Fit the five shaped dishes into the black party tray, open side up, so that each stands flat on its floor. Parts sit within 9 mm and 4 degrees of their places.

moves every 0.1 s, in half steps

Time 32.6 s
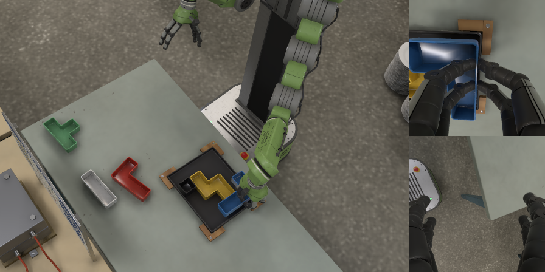C560 R504879573487591460413470462126t518426647i518574647m482574647r482426647e563870632 L567891418498600503562504421000t518505645i518493645m482493645r482505646e593844488

hold
hold
L499496506
hold
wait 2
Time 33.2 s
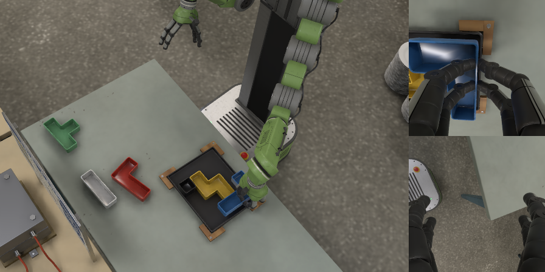C560 R504879573487591460413470462126t518426647i518574647m482574647r482426647e563870632 L566891419498600503562504421000t518505645i518493645m482493645r482505646e593844488

L499500504502500502500
L499504504501500504500
L500506502
L502508502500498502500
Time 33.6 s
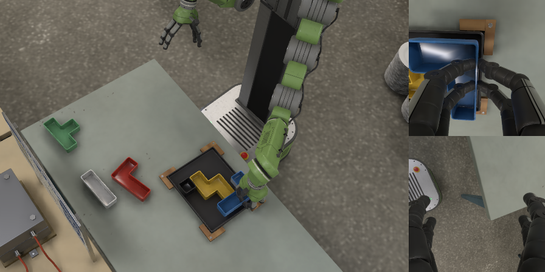C560 R504879573487591460413470462126t518426647i518574647m482574647r482426647e563870632 L566893419496600504562505421000t518505645i518493645m482493645r482505646e593845488

L500510502
L501514504
L500516502
L500520502
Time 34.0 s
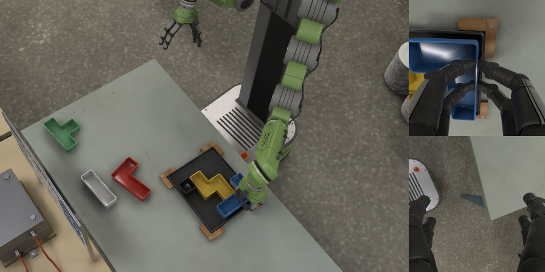C560 R504879573487591460413470462126t518426647i518574647m482574647r482426647e563870632 L566897418496600504562505422000t518505645i518493645m482493645r482505646e594846488

L502522502
L501522504
L501520504
L501516504
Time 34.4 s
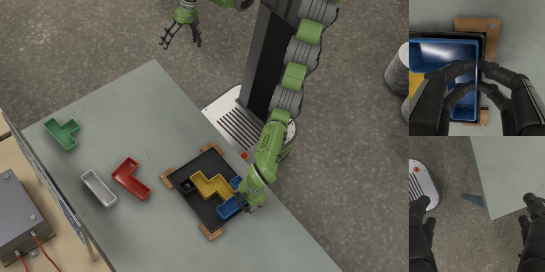C560 R504879573487591460413470462126t518426647i518574647m482574647r482426647e563870632 L566902419496600504562506422000t518505645i518493645m482493645r482505646e594847489

L502510502
L500506502
L500502502
hold
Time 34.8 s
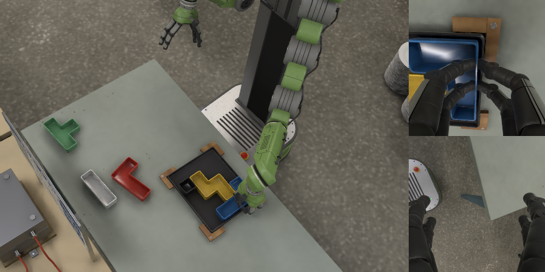C560 R504879573487591460413470462126t518426647i518574647m482574647r482426647e563870632 L566904419496600504562506422000t518505645i518493645m482493645r482505646e594848489

hold
Rt500503500i500498500m500498500r500502500 Lt500480489i500529482m500530481r500471481
Rt500508500i500492500m500492500r500508500 Lt500493497i500511495m500511495r500489495
Rt500512500i500488500m500488500r500512500 Lt500501500i500499500m500499500r500501500
Rt500511500i500489500m500489500r500511500 Lt500501500m500499500
Rt500508500i500489500m500489500r500511500 Lt500502500i500499500m500499500r500501500
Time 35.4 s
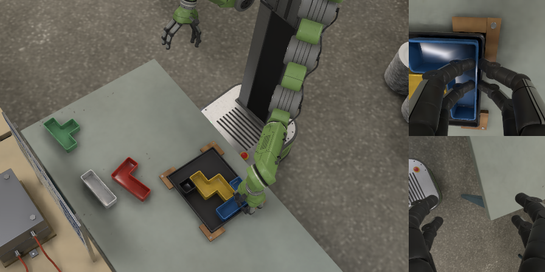C560 R504879573487591460413470462106t518439647i518561647m482561647r482439647e563870632 L566904419496600504562506422001t518508646i518491646m482491646r482508646e594848489

Rt500506500i500489500m500489500r500511500 Lt500502499i500499499m500499499r500501499
Rt500504500i500489500m500489500r500511500 Lt500505500i500495500m500495500r500506500
Rt500505500i500489500m500489500r500511500 Lt500506500i500494500m500494500r500508500
Rt500507500i500489500m500489500r500511500 Lt500505501i500495501m500495501
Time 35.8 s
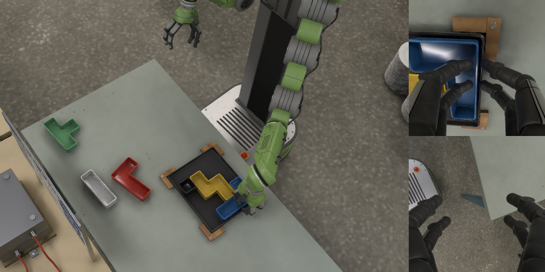C560 R504879573487591460413470462087t518445647i518548647m482548647r482452647e563870632 L566904419496600504562506422011t518513646i518486646m482486646r482513646e594848489

Rt500508500i500489500m500489500r500511500 Lr500503501
Rt500509500i500489500m500489500r500511500 Lr500501500
Rt500509500i500488500m500488500r500512500
Rt500509500i500488500m500488500r500512500
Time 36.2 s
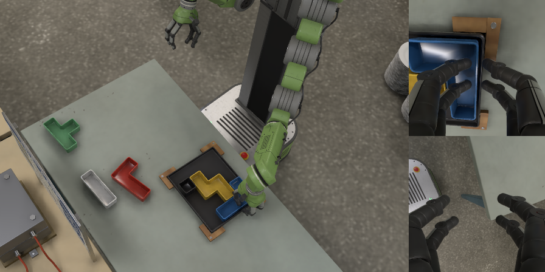C560 R504879573487591460413470462066t518455647i518537647m482537647r482463647e563870632 L566904419496600504562506422014t518515646i518485646m482485647r482515646e594848489

Rt500508500i500488500m500488500r500512500
Rt500510500i500487500m500487500r500513500
Rt500512499i500487499m500487499r500513499 Lt500501500
Rt500512499i500494499m500494499r500506499
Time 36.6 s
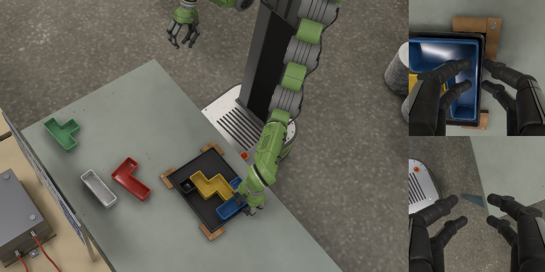C560 R504879573487591460413470462036t518469647i518521647m482521647r482479647e563870632 L566904419496600504562506422014t518515646i518485646m482485647r482515646e594848489

Rt500513500i500494500m500494500r500506500
Rt500512500i500496500m500496500r500504500
Rt500502500i500498500m500498500r500502500
Rt500507497i500486495m500486495r500514495
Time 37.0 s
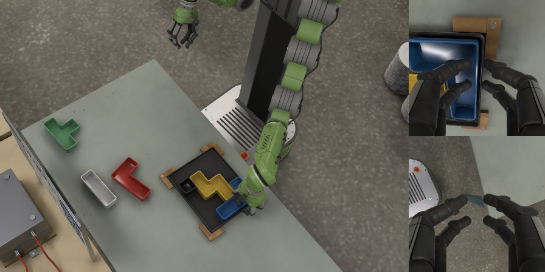C560 R504879573487591460413470462021t518479646i518517647m482517647r482483647e563870632 L566904419496600504562506422015t518516646i518485646m482485647r482515646e594848489

Rt500502500i500499500m500499500r500501500
Rt500505499i500494498m500494498r500506498
Rt500511496i500487494m500487494r500513494
R500500502t500500501i500504501m500504501r500496501
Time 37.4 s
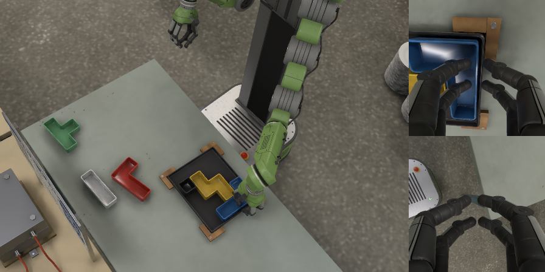C560 R504879573487591460413470462001t518488644i518506642m482506643r482494643e563870632 L566904419496600504562506422015t518516646i518485646m482485647r482515646e594848489

R488498499502494502500t500498502 L502490502
R474498496505488505500t500495503e481488485 L502480502e500500498
R458498495508482508500 L500468502
R446500492510476510500i500502501e461480473 L497458503e497496495
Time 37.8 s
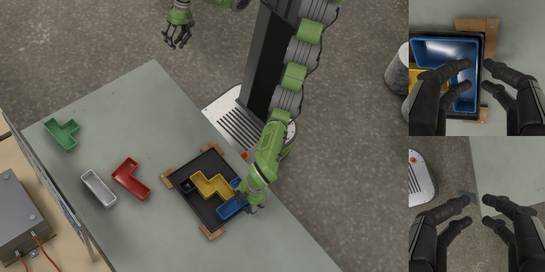C560 R498879571487592463419469451015t518484646i518515646m482515646r482485646e558868629 L566899419496600504562505422015t518516646i518485646m482485647r482515646e594848489

R440500493511472513500 L491460512498500500500
R439498496513470515500 L483466523496500501500
R437498498513468515500 L471472537491500504500
R437498498513466515500 L458476550487502505500
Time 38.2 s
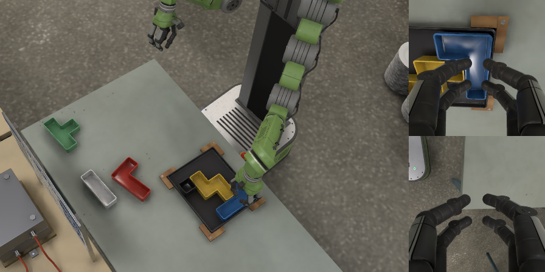C560 R486879570487594469433468433016t518484646i518516647m482516646r482484646e549864622 L562892423494600499562503422015t518516646i518485646m482485647r482515646e593851493

R435498498513466515500 L444480565484502507500
R435498498513466513500 L431482577484500509500
R435498498513468513500 L428486582484502509500
R433500495511468513500 L426490582486502509500
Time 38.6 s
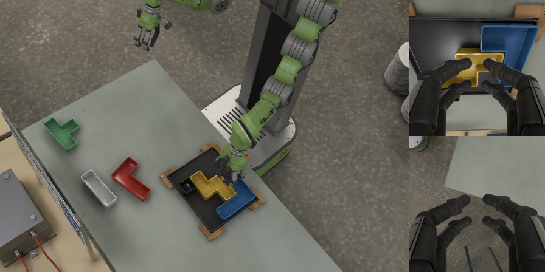C560 R469879569485596476459472413016t518484646i518516647m482516646r482484646e538860616 L546888440488598485561495421015t518516646i518485646m482485647r482515646e590860507

R433500495511466513500 L426494582490502510500
R437498498511466513500 L428496582493502511500
R450498505511466513500 L428496580496502509500
R466500515511466513500 L429496578498502510500
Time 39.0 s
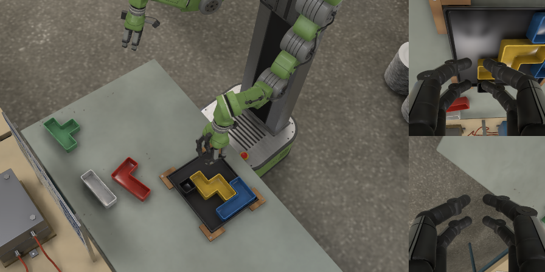C560 R456879570483597480486478403016t518484646i518516647m482516646r482484646e528857612 L530887458481596479561495421015t518516646i518485646m482485647r482515646e588865519

R481500520511466513500 L429496578500502510500
R488500524512466511500 L428496580502504509500
R490500524510466509500 L429496578503504507500
R490500524510466509500 L429498576505504507500
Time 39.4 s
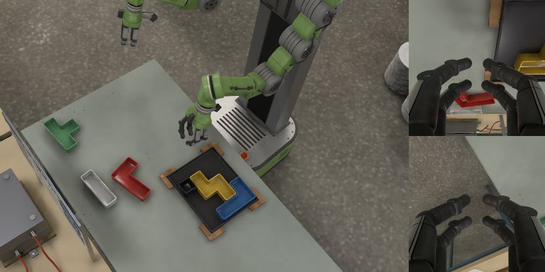C560 R454880574481597483510485402016t518484646i518516647m482516646r482484646e528855613 L516887473476595480559498419015t518516646i518485646m482485647r482515646e584867526

R491498523510466509500 L429500578507504506500
R491498521510466509500 L429500578507502506500
R491498521510466509500 L429498578507502506500
R493498521511466507500 L429498578507504504500
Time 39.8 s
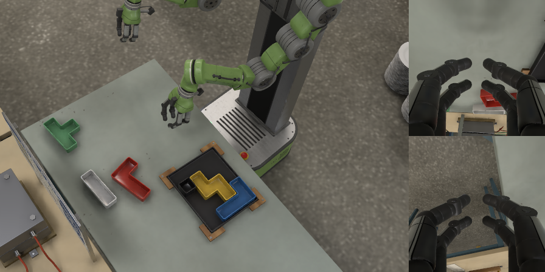C560 R451880579479597486539495408016t518484646i518516647m482516646r482484646e528854614 L498887492472595486557505418015t518516646i518485646m482485647r482515646e577865530

R493498521511466507500e503482505 L429500576506504501500e477494509
R487498520509466506500 L429502578506502501500
R478500514509464506500 L429502578504502501500
R467498509509464506500 L429502578502502500500
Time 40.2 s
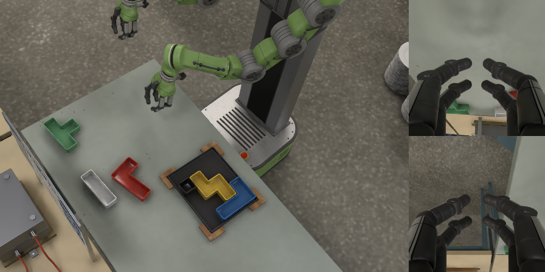C560 R447880583479597487563504422016t518484646i518516647m482516646r482484646e527851615 L482888510472595489556507418015t518516646i518485646m482485647r482515646e568862535

R462500506509466504500 L427502578500502500500
R460500505509466504500 L427504578500502500500
R461498508509464504500 L429504576498502500500
R463498508510466502500 L432504575494502499500
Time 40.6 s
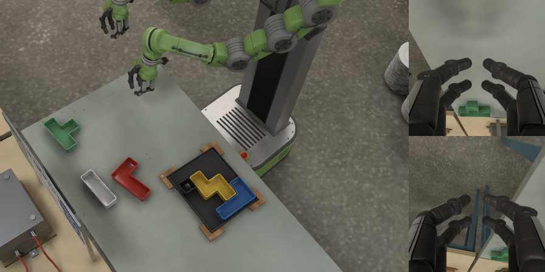C560 R437880585480597489581510442016t518484646i518516647m482516646r482484646e520848613 L465889527474596488555505417015t518516646i518485646m482485647r482515646e557854542

R468498505508470502500 L439502568494500499500
R474498504506474501500 L450500556494500499500
R483498502503482503500 L466498540494500501500
R489498502503488503500 L480498524
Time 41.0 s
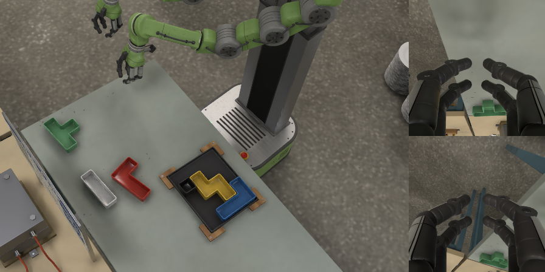C560 R431881586482598489590512457016t518484646i518516647m482516646r482484646e514845612 L455890538475595483555500417015t518516646i518485646m482485647r482515646e547845549

L491498510
L500498502500502500500
hold
hold
hold
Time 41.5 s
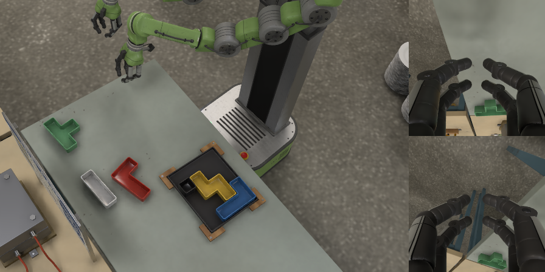C560 R431880586481598490590513459016t518484646i518516647m482516646r482484646e513845612 L454890539475595483555500416015t518516646i518485646m482485647r482515646e546844549

hold
R504496501 L504498499
L507498497
hold
hold
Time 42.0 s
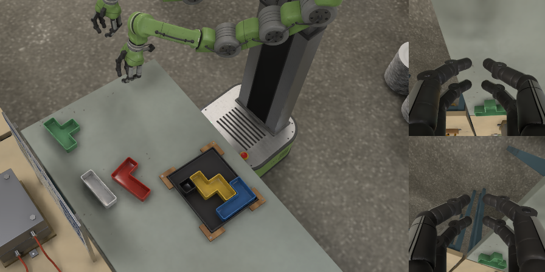C560 R431880586481598490590513459016t518484646i518516647m482516646r482484646e513845612 L454890539475595483555500416015t518516646i518485646m482485647r482515646e547844549

hold
R504498501 B502500502
B509501509
R502498498 B519502518
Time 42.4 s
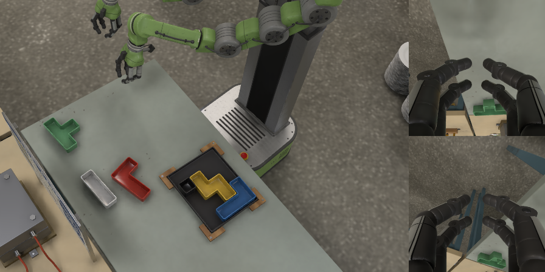C560 R431880584481598489591513460016t518484646i518516647m482516646r482484646e512845610 L454890537475595483556500417015t518516646i518485646m482485647r482515646e546844548

B528502527
B536503535
B543505541
B547505545
